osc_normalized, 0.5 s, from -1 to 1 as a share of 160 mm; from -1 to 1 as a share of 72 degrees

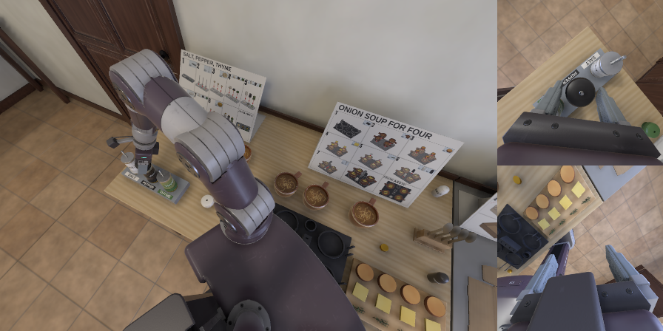R 238 -331 1174, 0 -1 -100, 0 -100 1, 94. L -114 609 1013, -39 16 -91, 38 93 0, 63. Base. Head 55 60. Camera -23 57 1688, 29 41 -87, 82 -57 0

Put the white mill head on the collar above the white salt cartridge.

[0.000, 0.000, 0.000, 0.000, 0.000, 0.000, -1.00, 0.105, -0.157, 0.296, -0.017, -0.062, 0.064, -0.41, 0.000, 0.000, 0.000, 0.000, 0.000]
